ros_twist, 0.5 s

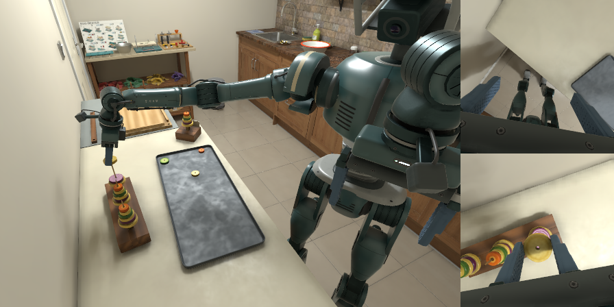R 489 -681 178, 24 -15 -96, -55 -84 0, 41. L 474 81 404, 0 0 -100, 0 -100 0, 110. Base. Camera 807 68 690, -65 -49 -57, -60 80 0

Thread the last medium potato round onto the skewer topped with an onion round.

right_twist: {linear: {x: 0.001, y: 0.000, z: -0.073}, angular: {x: 0.00, y: 0.00, z: 0.00}}
right_gripper: {position: 0.039}
left_twist: {linear: {x: 0.000, y: 0.000, z: 0.000}, angular: {x: 0.00, y: 0.00, z: 0.00}}
left_gripper: {position: 0.110}
cmd_vel: {linear: {x: 0.000, y: 0.000}, angular: {z: 0.000}}
